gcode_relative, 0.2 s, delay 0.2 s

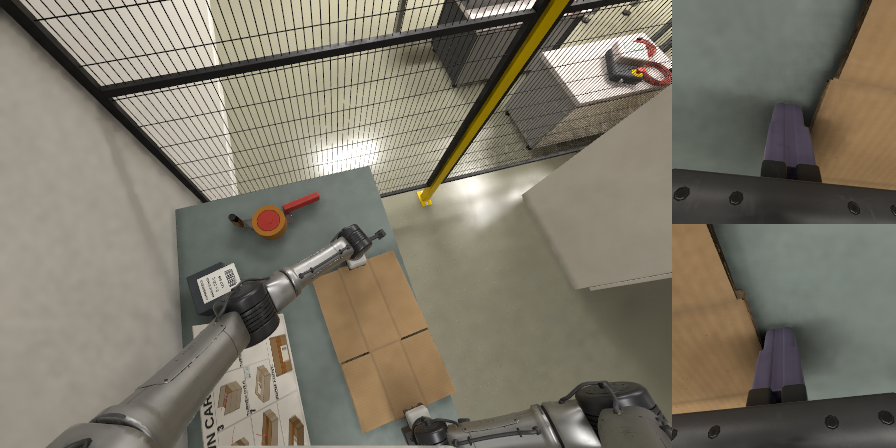R -5 -211 872, 0 0 -100, -94 -34 0, 0. L 443 -50 872, 0 0 -100, -94 -34 0, 0. Base. Head 0 69. Camera 216 0 1759, 36 0 -93, 0 -100 0

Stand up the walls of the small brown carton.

T1 G91 G1 X4.9 Y2.0 Z4.1 A0.0 B0.0 C0.0 S0.2
T2 G91 G1 X-5.6 Y-2.0 Z4.5
